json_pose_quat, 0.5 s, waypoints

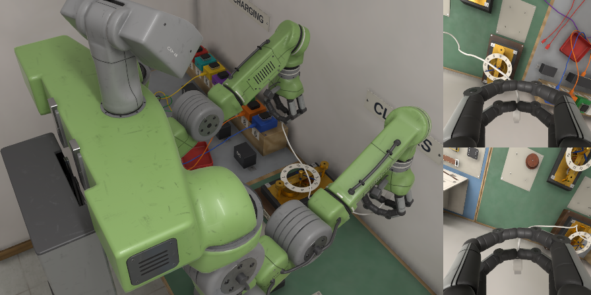R 555 -133 1097, 0 0 -100, -38 93 0, 0, tips 18 -4 130, 18 5 131, -18 7 129, -18 -7 129. L 553 257 1099, 0 -1 -100, -27 96 -1, 0, tips 18 5 131, 18 -5 132, -18 -7 130, -18 7 130. Base. Camera -126 -585 1966, 36 64 -68, 87 -50 -1
{"right": {"position": [0.555, -0.133, 1.097], "rotation": [0.001, 0.192, -0.981, 0.002], "gripper": 0.000, "thumb": [0.018, -0.004, 0.130], "index": [0.018, 0.005, 0.131], "middle": [-0.018, 0.007, 0.129], "ring": [-0.018, -0.007, 0.129]}, "left": {"position": [0.553, 0.257, 1.099], "rotation": [0.002, 0.139, -0.990, 0.003], "gripper": 0.000, "thumb": [0.018, 0.005, 0.131], "index": [0.018, -0.005, 0.132], "middle": [-0.018, -0.007, 0.130], "ring": [-0.018, 0.007, 0.130]}, "base": [0.000, 0.000, 0.000]}

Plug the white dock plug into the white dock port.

{"right": {"position": [0.557, -0.065, 1.103], "rotation": [0.000, 0.003, -1.000, 0.002], "thumb": [0.018, 0.019, 0.109], "index": [0.018, -0.029, 0.096], "middle": [-0.018, -0.025, 0.099], "ring": [-0.018, 0.025, 0.099]}, "left": {"position": [0.548, 0.352, 1.103], "rotation": [0.002, -0.001, -1.000, 0.000], "thumb": [0.018, -0.011, 0.119], "index": [0.018, 0.020, 0.112], "middle": [-0.018, 0.013, 0.115], "ring": [-0.018, -0.013, 0.115]}}
